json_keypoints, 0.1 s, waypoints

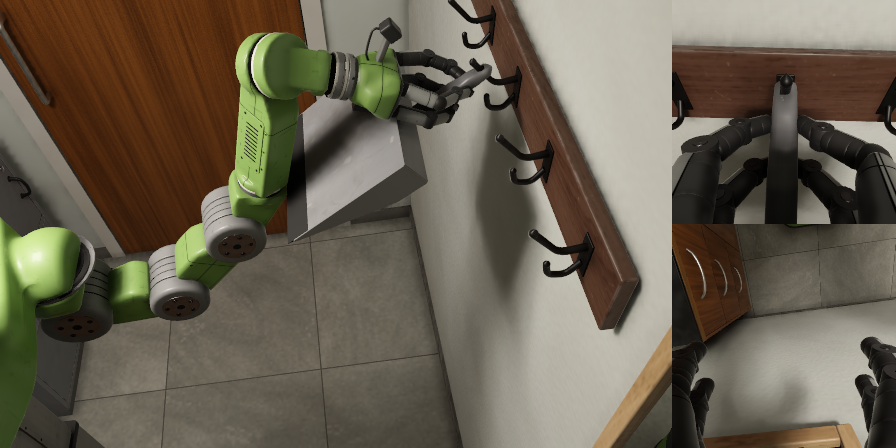R 676 -259 1200, 0 0 -100, 11 99 0, 126, tips 18 -74 147, 18 74 147, -18 74 147, -18 -74 147. L 725 250 1649, 93 1 -36, 0 -100 0, 15, tips 19 15 145, 18 -16 145, -18 -6 143, -18 4 143. Camera 560 -408 2248, -2 61 -79, 99 -9 -10
{"right": {"points": [676.8, -259.8, 1319.6, 668.8, -332.0, 1199.3, 684.2, -186.7, 1199.9], "thumb": [18.4, -73.8, 146.7], "index": [18.4, 73.6, 146.7], "middle": [-18.4, 73.7, 146.7], "ring": [-18.4, -73.7, 146.7]}, "left": {"points": [613.3, 249.8, 1692.2, 725.3, 233.0, 1648.9, 725.2, 267.8, 1649.0], "thumb": [19.1, 15.2, 144.8], "index": [18.4, -15.6, 145.4], "middle": [-18.4, -5.8, 142.8], "ring": [-18.4, 4.2, 142.6]}}

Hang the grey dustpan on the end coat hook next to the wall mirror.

{"right": {"points": [676.4, -259.4, 1319.7, 669.2, -331.8, 1199.5, 683.2, -186.4, 1199.9]}, "left": {"points": [603.4, 249.7, 1708.6, 714.1, 239.7, 1662.4, 714.0, 259.9, 1662.3], "thumb": [18.5, -14.9, 127.7], "index": [18.4, 28.0, 116.5], "middle": [-18.4, 26.8, 119.0], "ring": [-18.4, -27.5, 118.8]}}
